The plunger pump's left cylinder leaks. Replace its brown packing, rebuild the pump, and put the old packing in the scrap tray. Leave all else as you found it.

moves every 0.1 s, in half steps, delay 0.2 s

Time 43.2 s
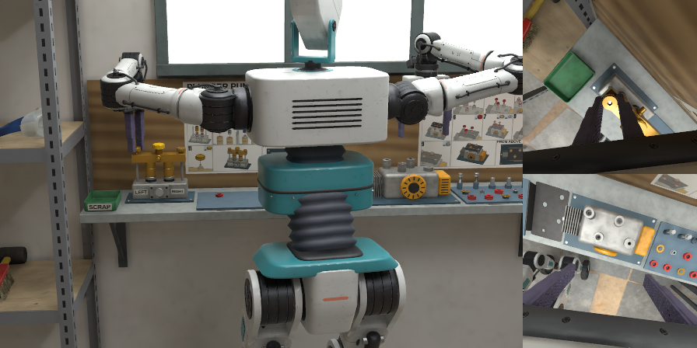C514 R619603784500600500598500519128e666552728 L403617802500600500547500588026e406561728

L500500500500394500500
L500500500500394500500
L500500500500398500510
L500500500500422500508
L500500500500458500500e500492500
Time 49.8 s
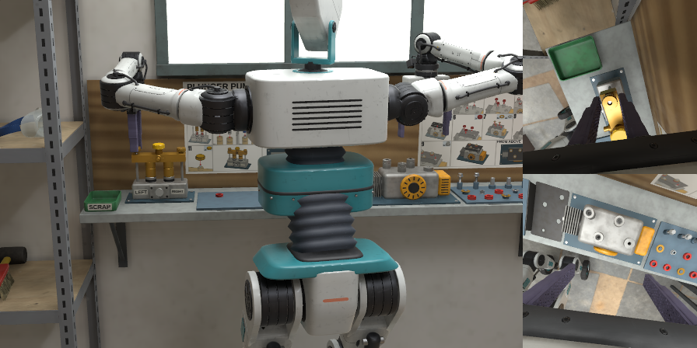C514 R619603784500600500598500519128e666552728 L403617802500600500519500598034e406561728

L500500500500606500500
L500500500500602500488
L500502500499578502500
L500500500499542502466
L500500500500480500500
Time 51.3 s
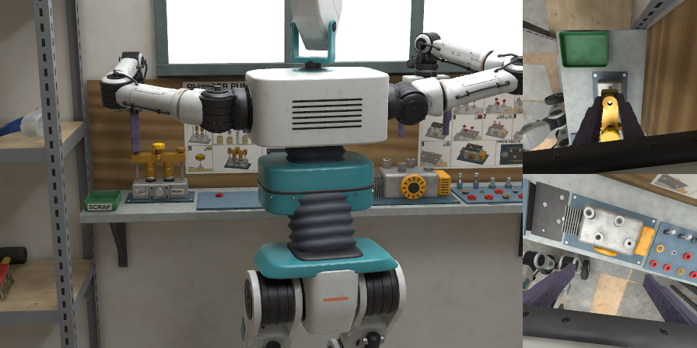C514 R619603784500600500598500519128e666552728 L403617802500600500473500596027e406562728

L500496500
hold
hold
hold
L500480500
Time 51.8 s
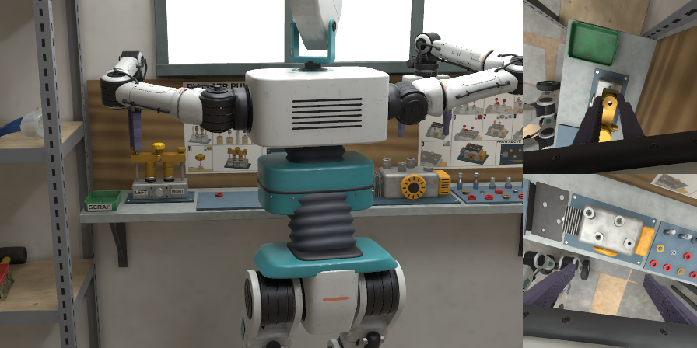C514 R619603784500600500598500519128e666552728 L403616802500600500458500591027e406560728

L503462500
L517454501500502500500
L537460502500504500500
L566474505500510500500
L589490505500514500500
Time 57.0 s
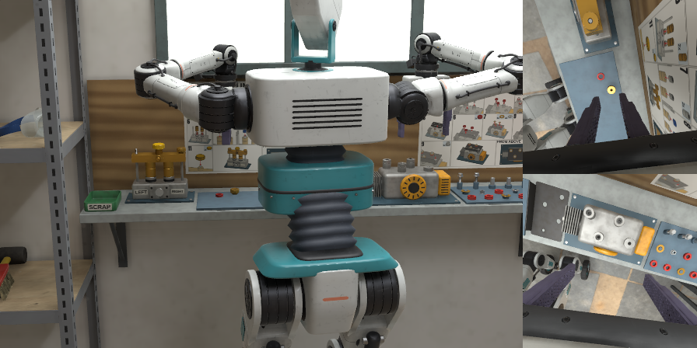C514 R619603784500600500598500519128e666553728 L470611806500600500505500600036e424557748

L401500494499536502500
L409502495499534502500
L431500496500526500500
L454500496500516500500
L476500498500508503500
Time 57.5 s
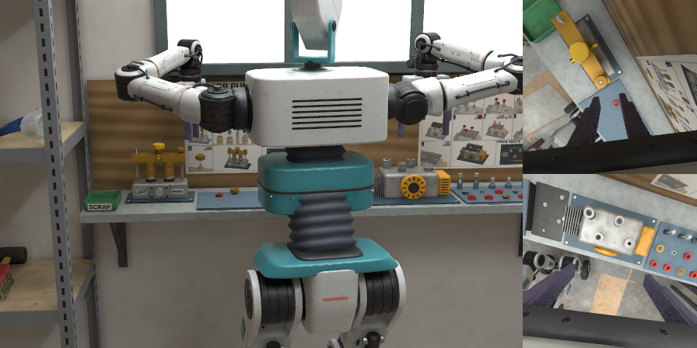C514 R619603784500600500598500519128e666553728 L446608805500600500535500594036e413558738

hold
hold
L502500501500500500500
hold
L500502500
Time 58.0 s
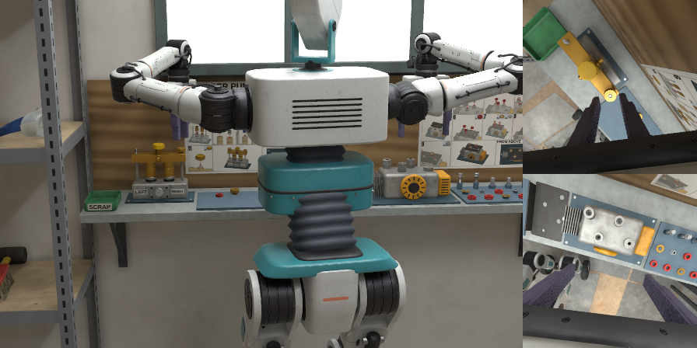C514 R619603784500600500598500519128e666553728 L437608804500600500545500589036e411558735

L500518500
L500534500
L500540500
L500536500
L500526500
L500518500500508500500
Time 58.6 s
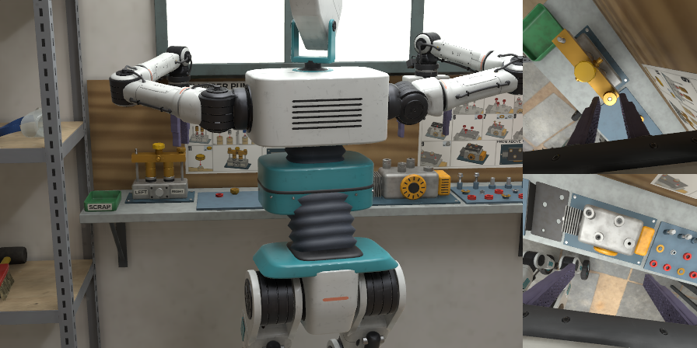C514 R619603784500600500598500519128e666552728 L437614804500600500545500589036e411561735

L500508500500542500500
L500502500500578500500
L502500501500596500500
L500500500500600500500
L500500500500602500500e498494496
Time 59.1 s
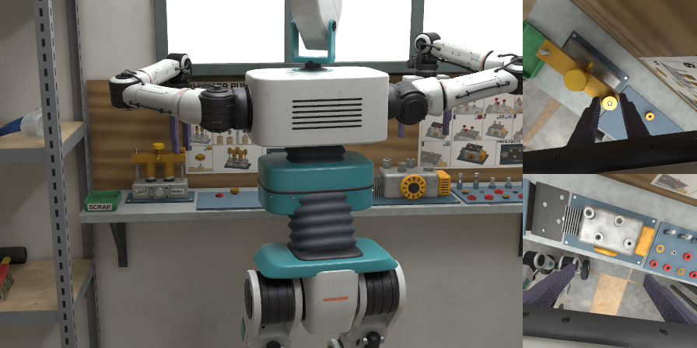C514 R619603784500600500598500519128e666552728 L437618804500600500570500572036e410563735

L500500500500596500486
L500498500500574500500
L500500500500540500500
L500500500500478500500
L500500500500422500500
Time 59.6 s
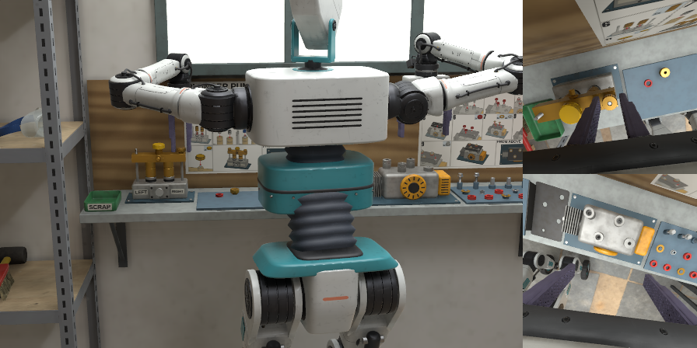C514 R619603784500600500598500519128e666553728 L437618804500600500600500499036e410562735

L500500500500396500500
L500500500500392500500
L500500500500392500500
L500500500500392500500
L500500500500392500500e500494500
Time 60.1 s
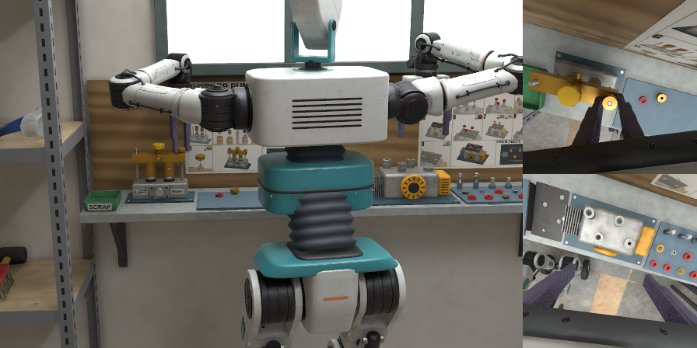C514 R619603784500600500598500519128e666553728 L437618804500600500584500554027e410562735

L500500500500392500500
L500500500500392500500
L502500501500392500500
L502500501500392500500
L502500501500396500510
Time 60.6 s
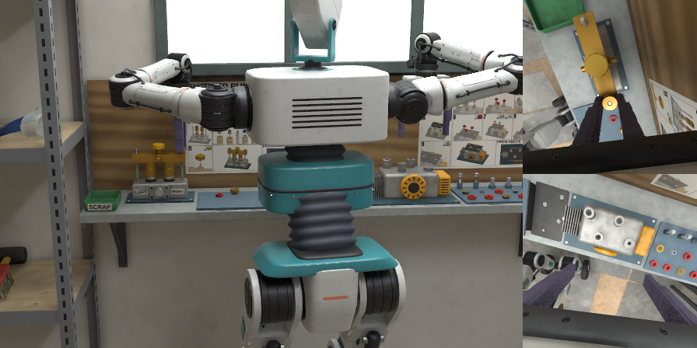C514 R619603784500600500598500519128e666553728 L437618804500600500499500600027e410562734

L502500501500420500507
L500500500500458500500e500490497
L500500500500522500500
L502500501500578500500
L500500500500604500500
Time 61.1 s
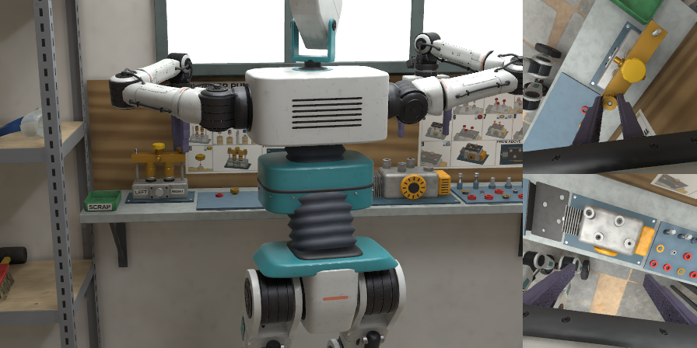C514 R619603784500600500598500519128e666553728 L437618804500600500429500570027e410561735

L500500500500608500500
L500500500500608500500
L500500500500608500500
L498500499498608499500
L500500500500608500500
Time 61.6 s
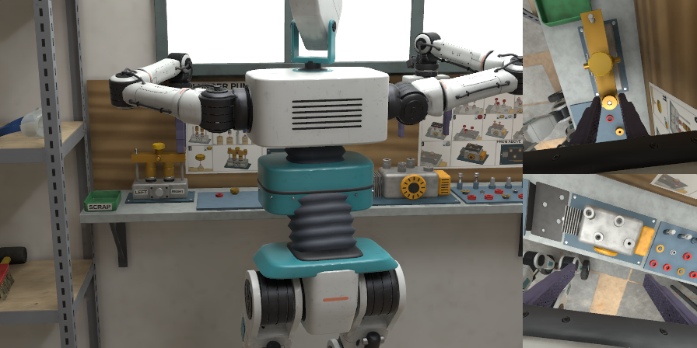C514 R619603784500600500598500519128e666552728 L437618804500600500510500600034e410562735

L500500500500608500500
L500500500500608500500
L500500500500608500500e500494500
L500500500500604500488
L500500500500578500500
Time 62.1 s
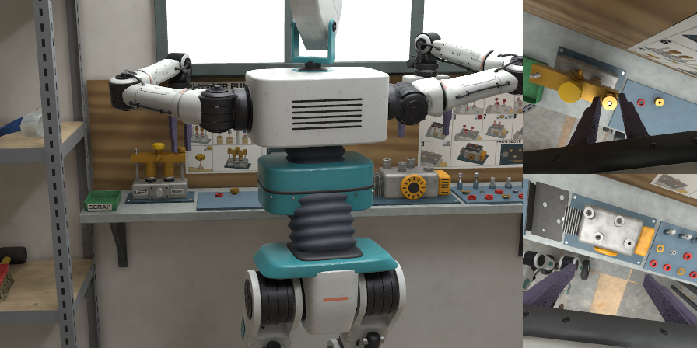C514 R619603784500600500598500519128e666552728 L437618804500600500590500544034e410563735

L500500500500542500500
L500500500500478500500
L500500500500422500500
L500500500500396500500
L500500500500392500500
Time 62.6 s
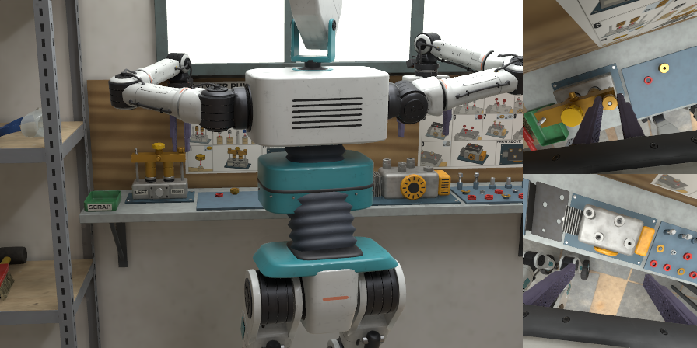C514 R619603784500600500598500519128e666553728 L437618804500600500600500498027e410562735

L501500498500392500500
L501500498500392500500
L501500498500392500500e500494500
L501500498500392500500
L502500501498392499500
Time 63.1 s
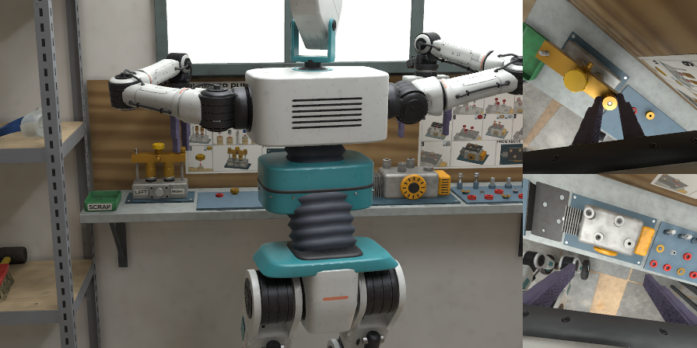C514 R619603784500600500598500519128e666553728 L437618804500600501556500583027e410563734

L502500501498392499500
L502500501500392500500
L502500501500396500510
L500500500500422500507e500490497
L502500501500450500500
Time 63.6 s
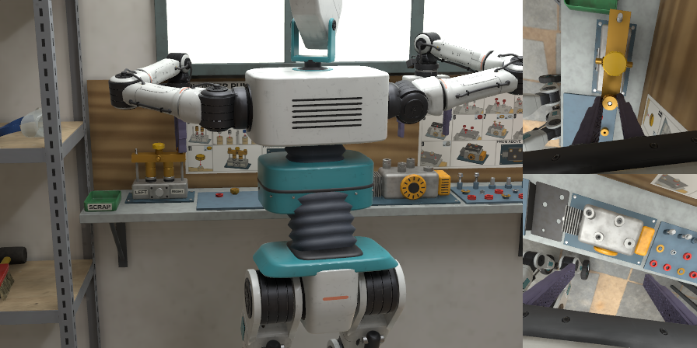C514 R619603784500600500598500519128e666553728 L437618804500600500459500591027e410562735

L502500501500476500500
hold
L498500499
L498500499500500500500
hold
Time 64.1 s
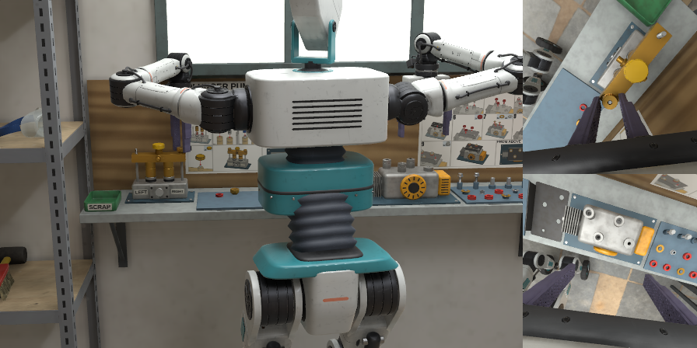C514 R619603784500600500598500519128e666552728 L437618804500600500425500567034e410561735

hold
L500500500500546500500
L500500500500590500500
L500500500500606500500
L500500500500608500500
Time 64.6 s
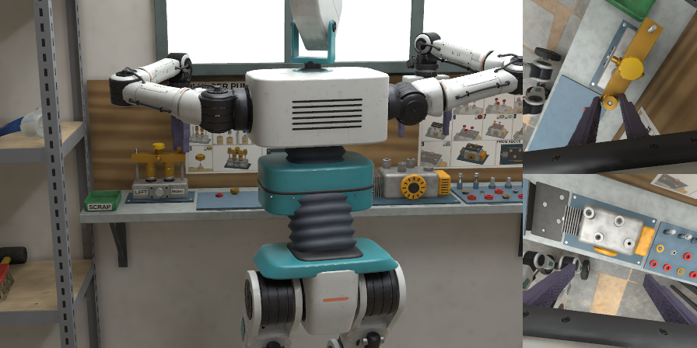C514 R619603784500600500598500519128e666552728 L437618804500600500443500582034e410561735

L500500500500608500500
L500500500500608500500
L500500500500608500500
L500500500500608500500
L500500500500608500500
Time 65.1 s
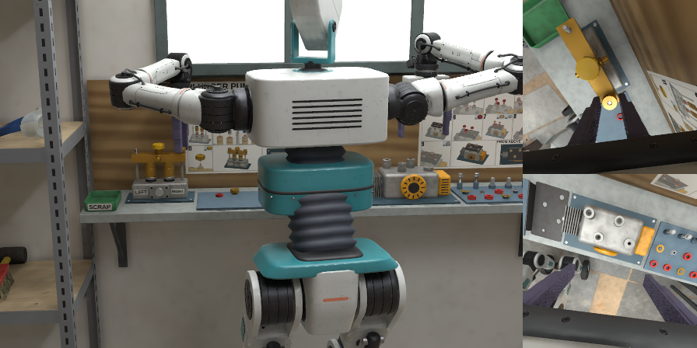C514 R619603784500600500598500519128e666552728 L437618804500600500530500596034e410562735

L500500500500608500500e500494500
L500500500500608500500
L500500500500604500488
L500500500500578500500
L500500500500542500500
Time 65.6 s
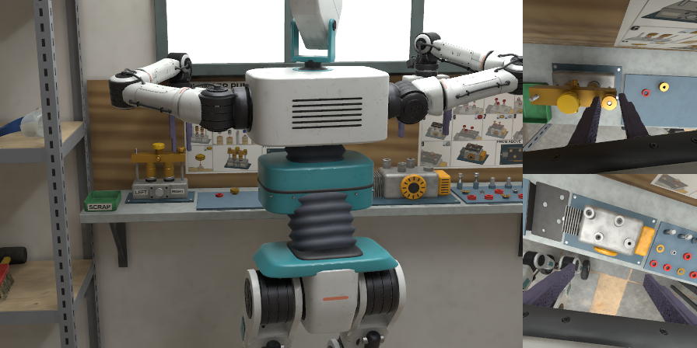C514 R619603784500600500598500519128e666552728 L437618804500600500599500515034e410562735

L500500500500478500500
L500500500500422500500
L500500500500396500500
L500500500500392500495
L500500500500392500500
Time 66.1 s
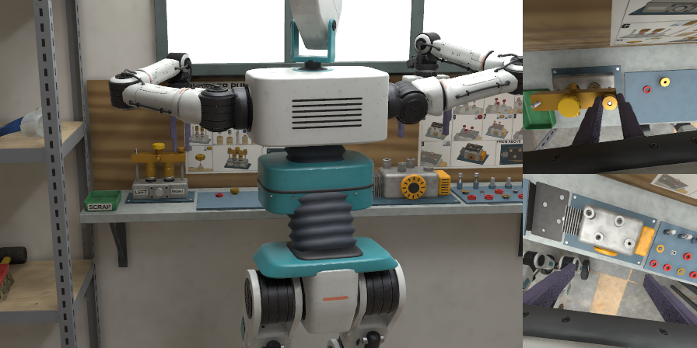C514 R619603784500600500598500519128e666553728 L437618804500600500599500516027e410562735

L500500500500392500500e500494500
L500500500500392500500
L500500500500392500500
L500500500500392500500
L502500501500392500500
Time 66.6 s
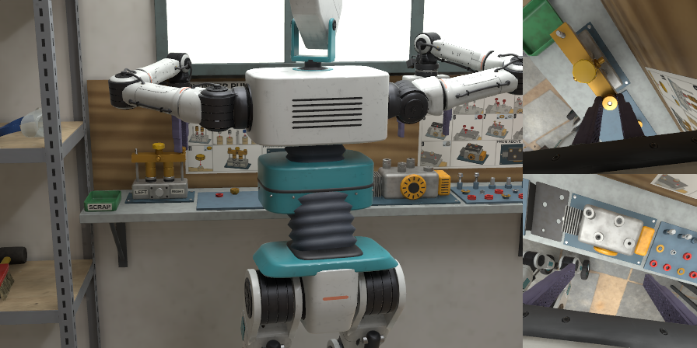C514 R619603784500600500598500519128e666552728 L437618804500600500539500592027e410562734

L502500501500392500500
L502500501500396500510e502494501
L500500500500420500507
L500500500500458500500
L502500501500522500500
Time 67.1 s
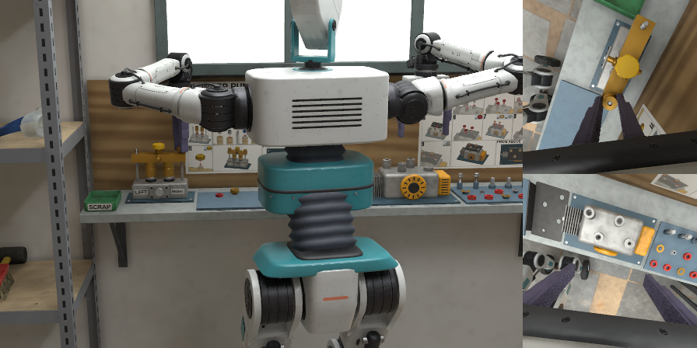C514 R619603784500600500598500519128e666553728 L437618804500600500443500582027e410561735

L502500501500578500500
L500500500498604499500
L498500499498608499500
L500500500500608500500
L500500500500608500500
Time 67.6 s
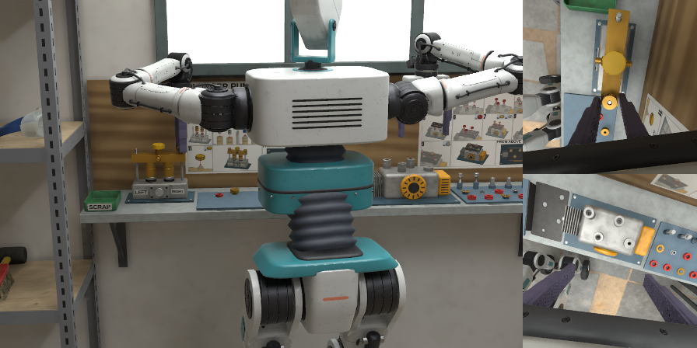C514 R619603784500600500598500519128e666553728 L437618804500600500479500598034e410562735

L500500500500608500500e498496496
L500500500500608500500
L498500499500608500500
L500500500500608500500
L500500500500608500500
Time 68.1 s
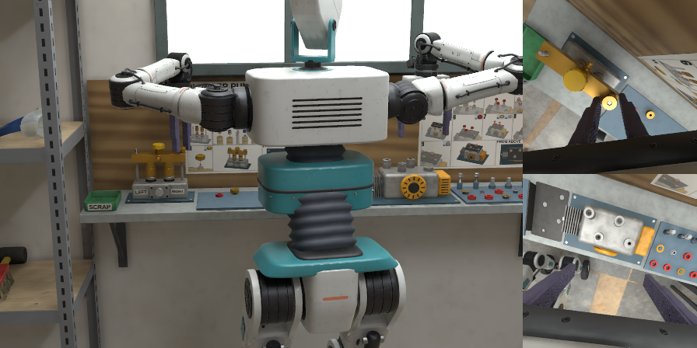C514 R619603784500600500598500519128e666553728 L437618804500600500572500569034e410562735

L500500500500604500488
L500500500500578500500
L500500500500542500500
L500500500500478500500
L500500500500422500500
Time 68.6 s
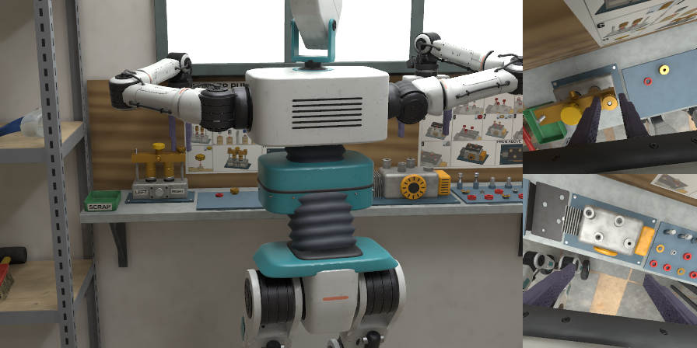C514 R619603784500600500598500519128e666553728 L437618804500600500600500490034e410563735

L500500500500396500500e500494500
L500500500500392500500
L500500500500392500500
L500500500500392500500
L500500500500392500500
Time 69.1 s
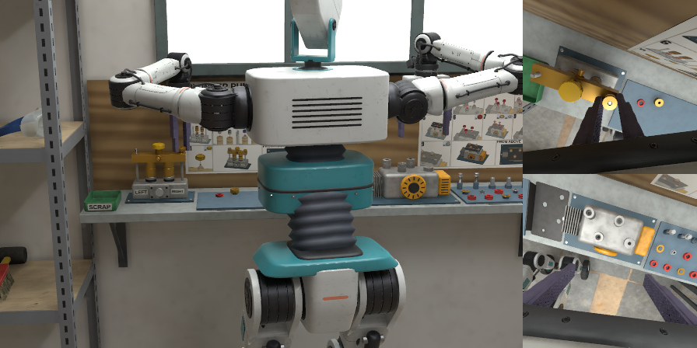C514 R619603784500600500598500519128e666553728 L437618804500600500584500554026e410562735

L500500500500392500500
L500500500500392500500e502490501
L502500501500392500500
L502500501500392500500
L502500501500396500510
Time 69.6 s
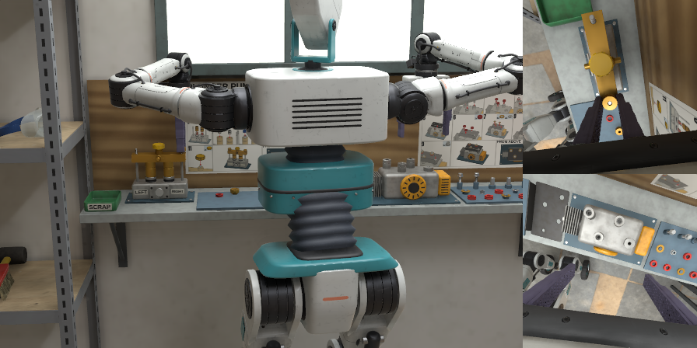C514 R619603784500600500598500519128e666553728 L437618804500600500489500599026e410561734

L502500501500420500508
L500500500500450500500
L500500500500476500500
L500500500
hold
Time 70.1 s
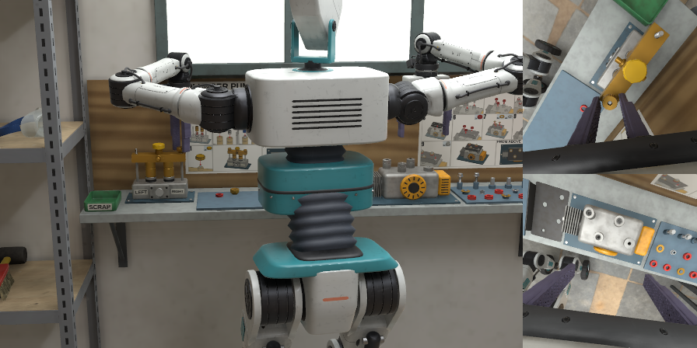C514 R619603784500600500598500519128e666552728 L437618804500600500426500567035e410561735

hold
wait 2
L500500500500546500500
L500500500500592500500
L500500500500606500500
L500500500500606500500
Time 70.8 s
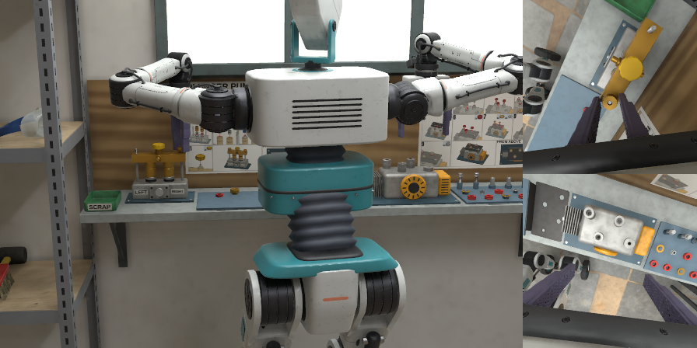C514 R619603784500600500598500519128e666553728 L437617804500600500443500582034e410561735

L500500500500608500500
L500500500500610500500
L500500500500608500500e500496500
L500500500500608500500
L500500500500608500500
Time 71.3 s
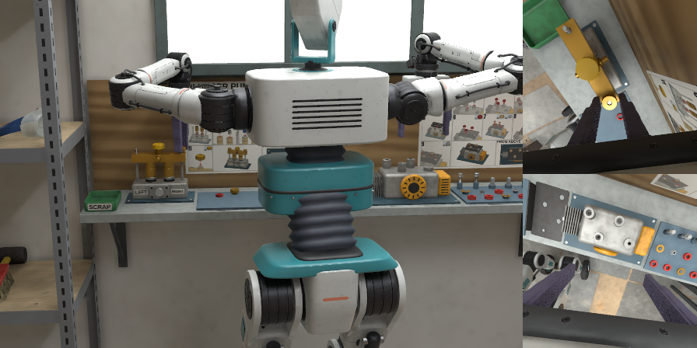C514 R619603784500600500598500519128e666553728 L437618804500600501530499595034e410562735

L500500500499608502500
L500500500499608502500
L500500500500602500487
L500500500500578500500
L500500500500542500500
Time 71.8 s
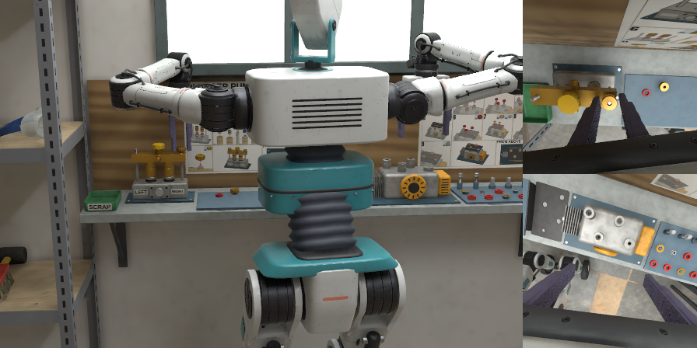C514 R619603784500600500598500519128e666553728 L437618804500600500599500515034e410562735

L500500500500478500500
L501500498500422500500e498494496
L501500498500396500500
L501500498500392500500
L501500498500392500500
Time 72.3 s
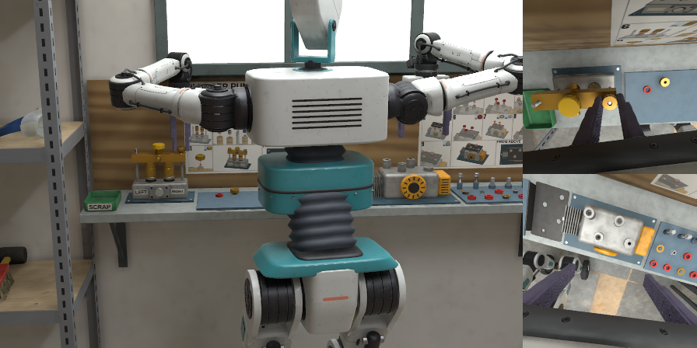C514 R619603784500600500598500519128e666553728 L437617804500600500599500516027e410562735

L501500498500392500500
L501500498500392500500
L503500500500392500500
L503500500500392500500e502492501
L503500500501392498500
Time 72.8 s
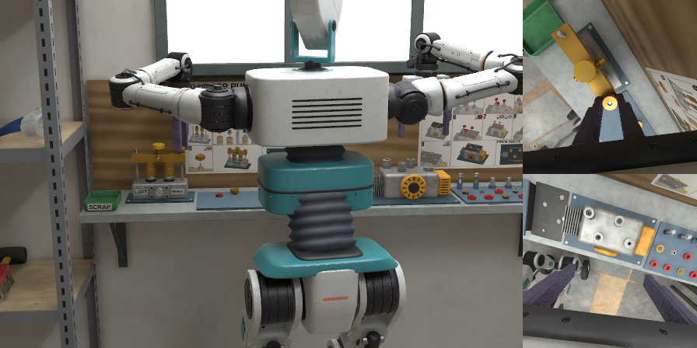C514 R619603784500600500598500519128e666553728 L437617804499600500538500592027e410562735

L502500501501392498500
L502500501500398500510
L502500501500422500507
L502500501501458498500
L502500501501522498500
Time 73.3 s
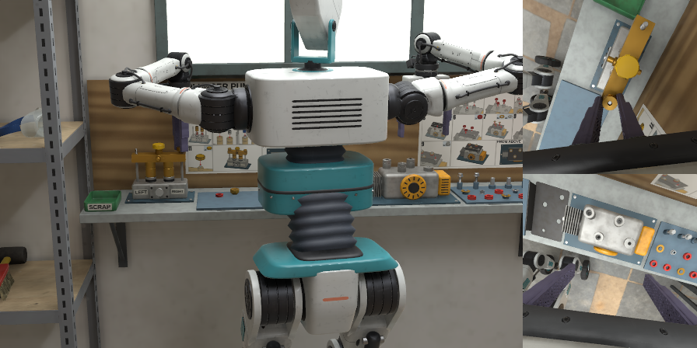C514 R619603784500600500598500519128e666552728 L437617804499600500437500578027e410561735

L498500499500578500500
L498500499500604500500
L500500500500608500500
L500500500500608500500e500498500
L500500500500608500500
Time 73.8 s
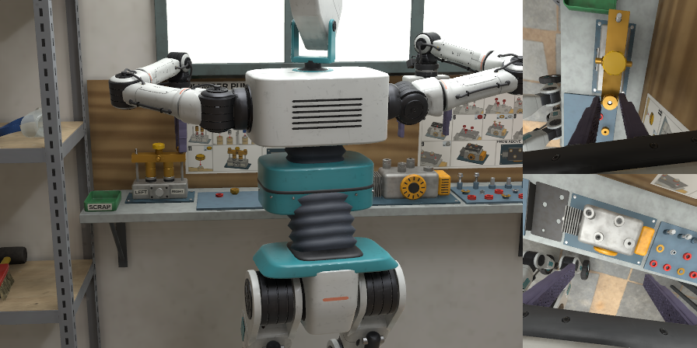C514 R619603784500600500598500519128e666552728 L437617804500600500480500598034e410562735

L500500500500608500500
L500500500500608500500
L500500500500608500500
L500500500500608500500
L500500500500608500500
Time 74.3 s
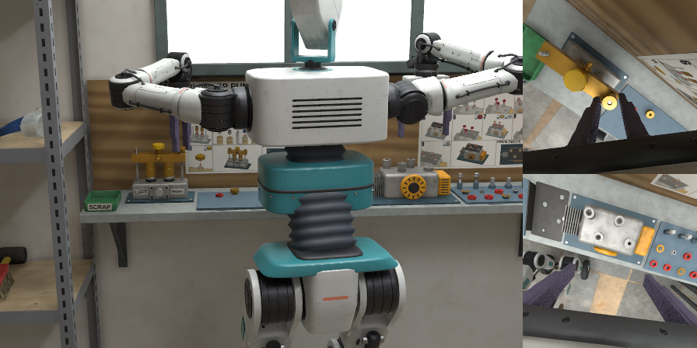C514 R619603784500600500598500519128e666553728 L437617804500600500573500569034e410562735

L500500500500602500488e502492501
L500500500500578500500
L500500500500542500500
L500500500500478500500
L500500500499422502500
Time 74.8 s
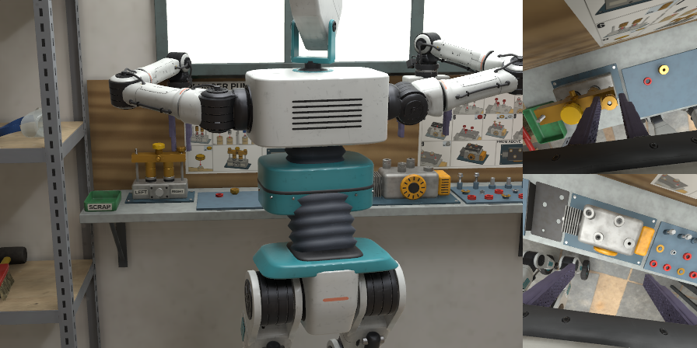C514 R619603784500600500598500519128e666553728 L437617804500600500600500490034e410562735

L500500500499396502500
L500500500500392500500
L500500500501392498500
L500500500500392500500
L500500500500392500494
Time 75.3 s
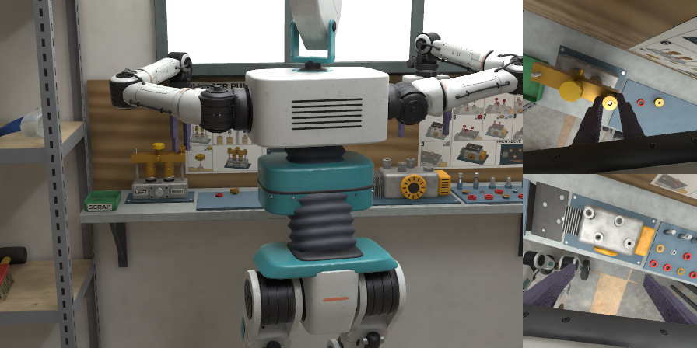C514 R619603784500600500598500519128e666552728 L437617804500600500578500562027e411562735

L500500500500392500500
L500500500500392500500
L500500500500392500500e498492496
L500500500500392500500
L500500500500398500510
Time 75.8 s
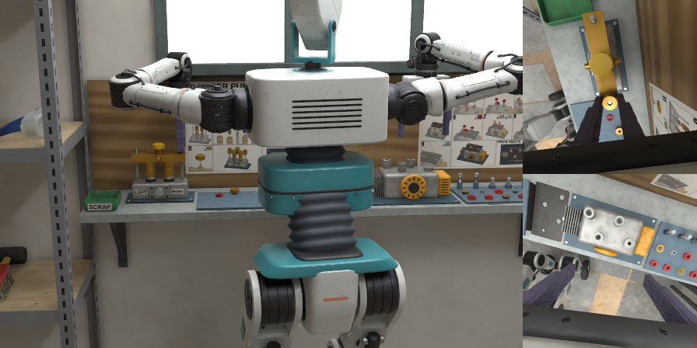C514 R619603784500600500598500519128e666552728 L437617804500600500488500599027e410562735

L500500500500422500507
L500500500500450500500
L500500500500476500500
hold
hold
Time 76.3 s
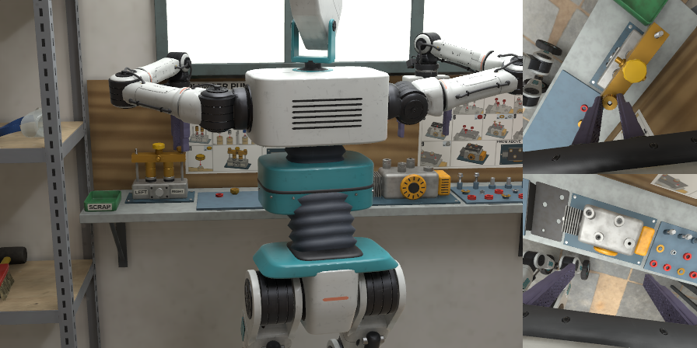C514 R619603784500600500598500519128e666553728 L437617804500600500426500567027e410561735

hold
hold
hold
L500500500500544500500
L500500500500590500500
L500500500500608500500
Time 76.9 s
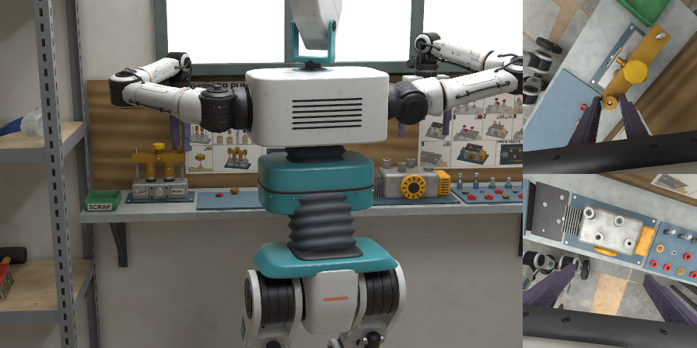C514 R619603784500600500598500519128e666553728 L437617804500600500428500570034e410561734

L500500500500608500500
L500500500500608500500
L500500500500608500500e502492501
L500500500500608500500
L500498500500608500500
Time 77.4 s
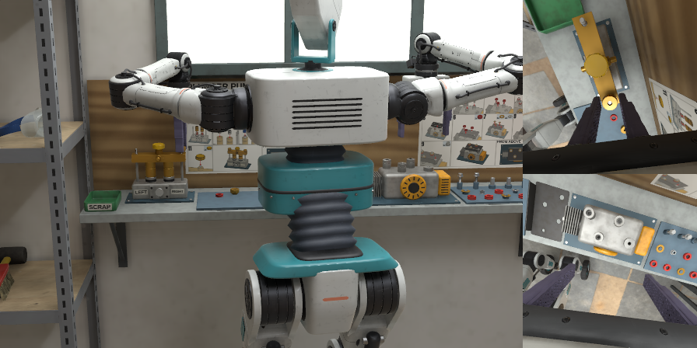C514 R619603784500600500598500519128e666553728 L437617804500600500510500600034e410562735

L500500500500608500500
L500500500500608500500
L500500500500608500500
L500500500500602500488
L500500500500578500500
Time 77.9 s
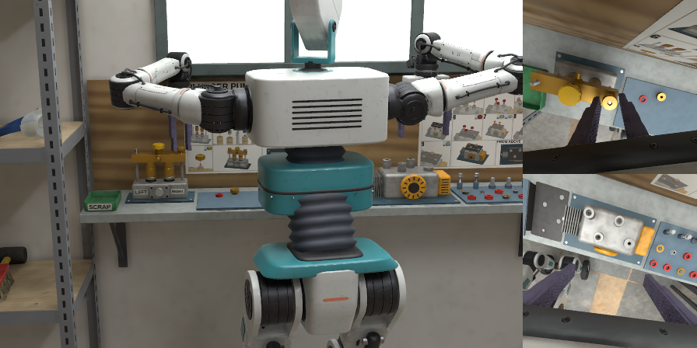C514 R619603784500600500598500519128e666552728 L437617804500600500594500534034e410562735

L500500500500542500500
L500500500500478500500
L502500501500422500500
L500500500500396500500
L500500500500392500500e500490500
